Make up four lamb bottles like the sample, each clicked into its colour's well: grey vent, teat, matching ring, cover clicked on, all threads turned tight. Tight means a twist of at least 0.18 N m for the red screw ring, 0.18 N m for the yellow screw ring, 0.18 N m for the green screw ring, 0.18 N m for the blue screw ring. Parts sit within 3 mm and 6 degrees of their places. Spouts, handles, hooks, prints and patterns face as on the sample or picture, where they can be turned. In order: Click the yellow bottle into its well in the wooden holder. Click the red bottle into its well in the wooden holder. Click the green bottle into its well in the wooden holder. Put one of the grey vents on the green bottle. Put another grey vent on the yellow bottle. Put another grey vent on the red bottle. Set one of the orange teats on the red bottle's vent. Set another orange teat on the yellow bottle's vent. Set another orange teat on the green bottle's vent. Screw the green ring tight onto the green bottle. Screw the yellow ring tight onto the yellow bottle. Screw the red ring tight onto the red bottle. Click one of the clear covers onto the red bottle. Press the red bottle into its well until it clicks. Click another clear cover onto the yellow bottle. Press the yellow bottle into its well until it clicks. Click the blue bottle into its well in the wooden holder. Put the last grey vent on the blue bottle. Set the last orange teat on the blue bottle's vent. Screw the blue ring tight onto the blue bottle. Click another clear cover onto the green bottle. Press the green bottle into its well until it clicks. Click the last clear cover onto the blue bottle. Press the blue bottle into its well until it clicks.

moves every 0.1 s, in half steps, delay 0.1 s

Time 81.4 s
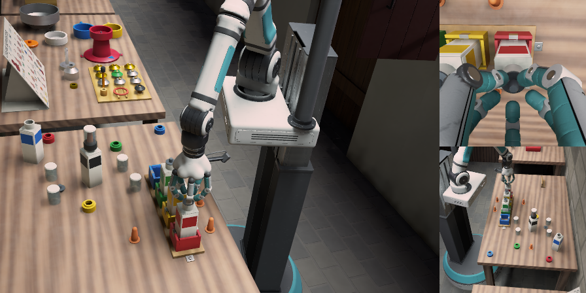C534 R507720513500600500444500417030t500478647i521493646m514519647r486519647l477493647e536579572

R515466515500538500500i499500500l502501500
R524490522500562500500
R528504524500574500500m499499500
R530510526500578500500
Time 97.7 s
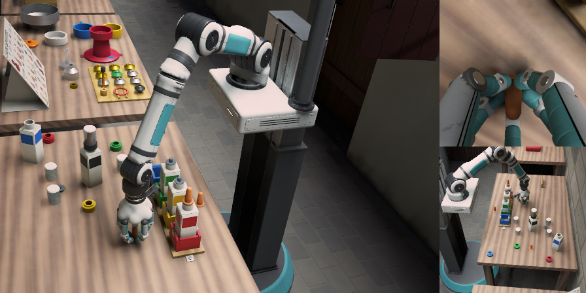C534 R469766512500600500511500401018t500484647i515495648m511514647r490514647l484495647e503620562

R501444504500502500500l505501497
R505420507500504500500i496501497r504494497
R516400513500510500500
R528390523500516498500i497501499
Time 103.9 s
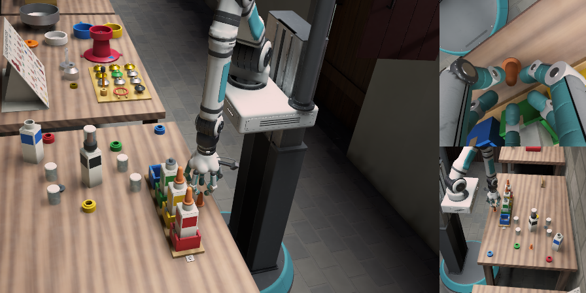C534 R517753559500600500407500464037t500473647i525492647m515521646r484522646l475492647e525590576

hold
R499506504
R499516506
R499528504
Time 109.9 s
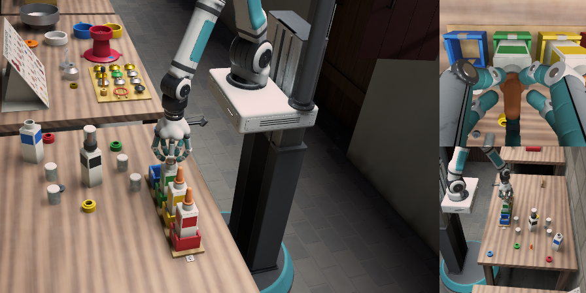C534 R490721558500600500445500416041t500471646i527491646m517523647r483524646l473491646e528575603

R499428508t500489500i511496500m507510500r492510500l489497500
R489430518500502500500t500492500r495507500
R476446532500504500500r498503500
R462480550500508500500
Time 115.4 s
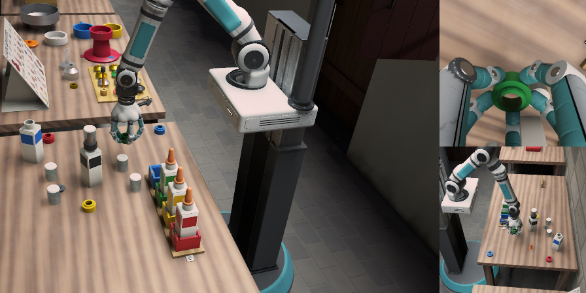C534 R451742608500600501506501400037t500473646i525492646m515520646r484522646l473491646e493589618

R557440433498424500500
R557440435498424500500
R557440433500424498500
R555440433500424498500
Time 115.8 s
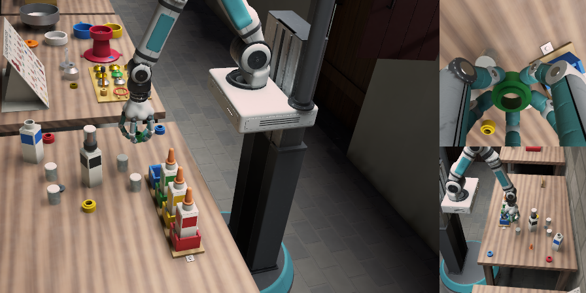C534 R463729593500600501560501420037t500473646i525492646m515520646r484522646l473491646e509580613

R555440433498424500500
R555438433498424500500
R557438435498424498500
R555440435498426498500
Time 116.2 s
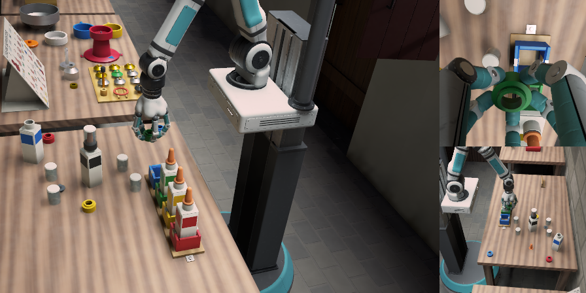C534 R474717580500600500592500460037t500473646i525492646m515520646r484522646l473491646e525573613

R555440433498426500500
R555440435498426500500
R549448442500430498500
R542464449500434498500
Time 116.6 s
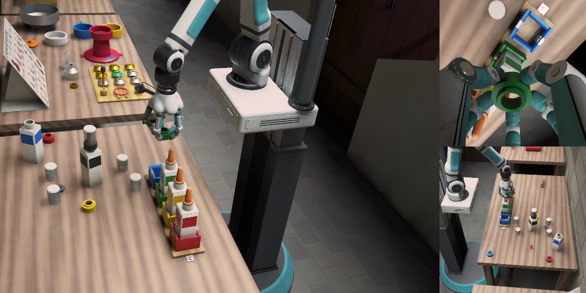C534 R485705565499600500599501515037t500473646i525492646m515520646r484522646l473491646e537571616

R530492461498436498500
R519518475498440498500
R510526488498456500500i481506491
R505524497498474500500
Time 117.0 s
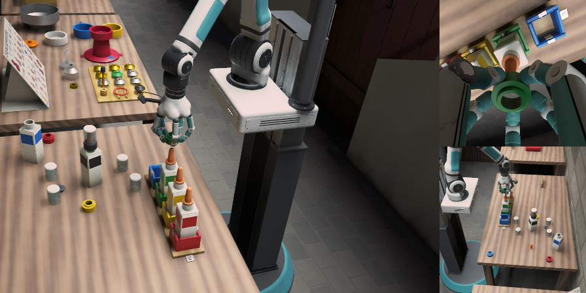C534 R490707558500600500582500557037t500473646i525492646m515520646r484522646l473491646e536571613

R502512502
R500502502500498500500
R500498502
hold
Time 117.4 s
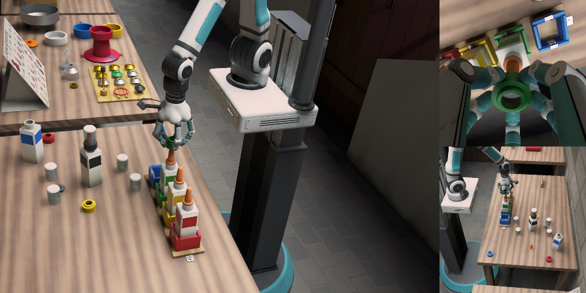C534 R490709558500600500581500559037t500473646i524492646m515520646r484522646l473491646e535572612

hold
hold
R501498504
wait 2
R499500504
hold
Rr511482489l521508489
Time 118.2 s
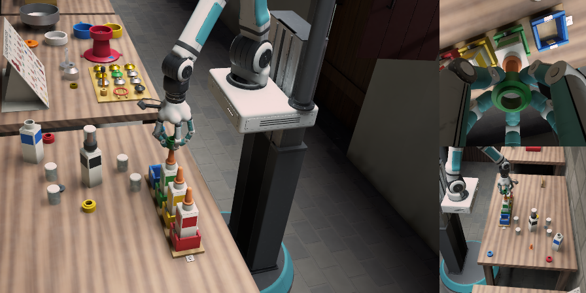C534 R490709559500600500581500559037t500473646i524492646m515520646r484522646l473491646e535572612

R500502502
R500510502
R499524504
R499542504
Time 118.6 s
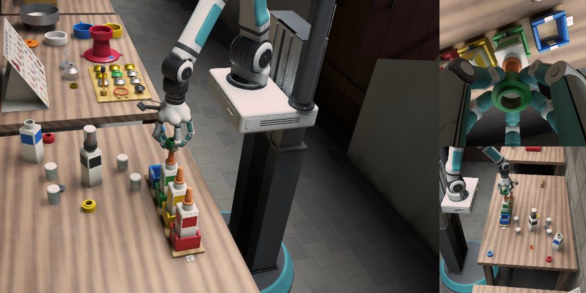C534 R490712559500600500581500559037t500473646i524492646m515520646r484522646l473491646e533572610

R499550504
R500552502
R502544502
R502532502
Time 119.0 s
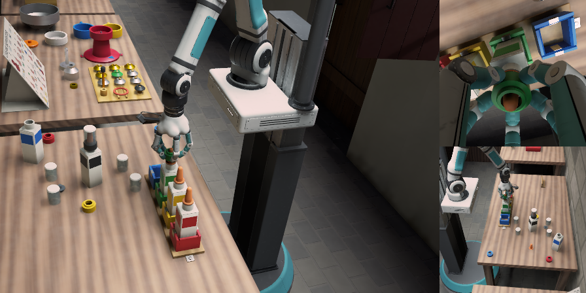C534 R490723559500600500581500559037t500473646i524492646m515520646r484522646l473491646e527576602

R501522504
R502516502
R502510502500514500500
R502510502500540500500t500515493r510483491l520508490
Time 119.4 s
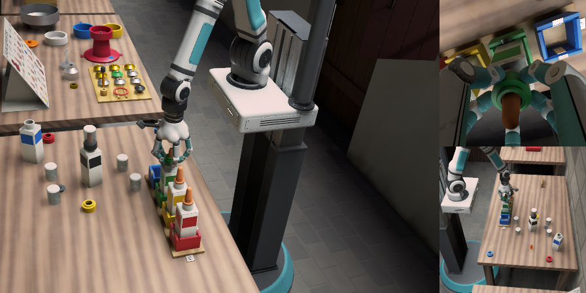C534 R490726559500600500583500556036t500472646i525491646m516520645r485521645l473491646e525577600

R504510503500566500500
R502508502500588500500i480508489m485485490r507482492l519506491
R502504502500600500500i482507490r509481490l520506490
R502504502500604500500
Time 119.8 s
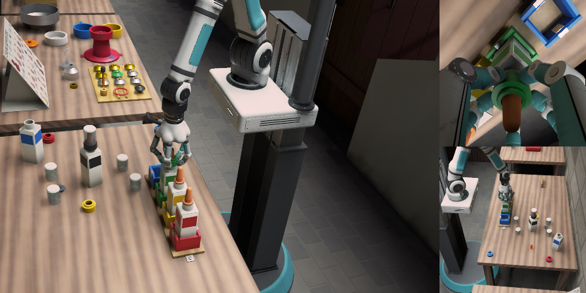C534 R490727559500600500599500488037t500473646i524492646m515521646r484522646l473491646e525577600

R502504502500604500500
R502504502500604500500
R500504502500604500500
R500504500500604500500
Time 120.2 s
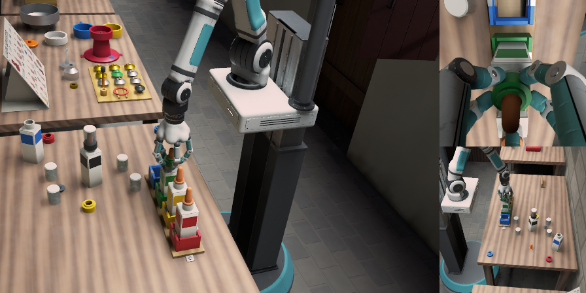C534 R491727559500600500562500421037t500473646i524492646m515521646r484522646l473491646e525577600

R500504500500602500500
R500504502500602500500
R500504502500604500500
R500504502500604500500
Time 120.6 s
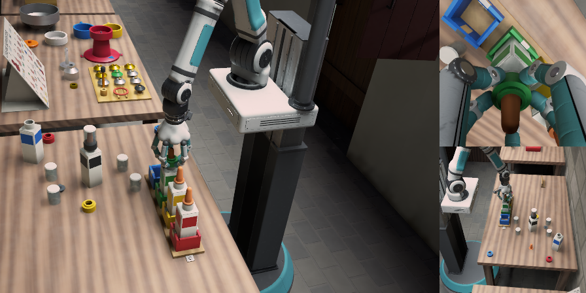C534 R491727559500600500489500401037t500473646i524492646m515521646r484522646l473491646e525577599

R500504502500604500500
R500504502498604500500
R500504502498604500500
R498504502500604500500
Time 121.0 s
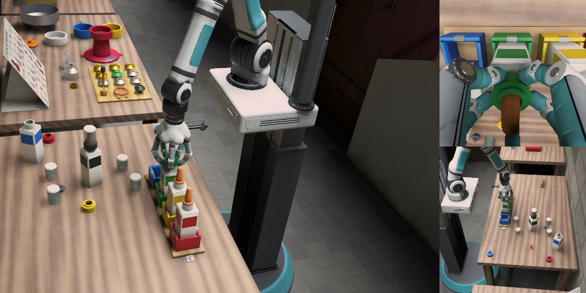C534 R490727558500600500422500437037t500473646i524492646m515521646r484522646l473491646e524577599

R498504502500602500500i483505491m488483489r511481490l520508490
R500504502500602500500
R499504504500604500500
R499504504500604500500
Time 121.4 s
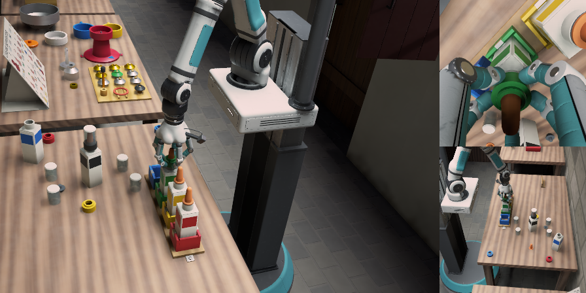C534 R490727558500600500400500510037t500473646i524491646m515520646r484522646l473491646e524577599

R499504504500604500500
R499504504500604500500
R499504504500604500500
R499504504500604500500
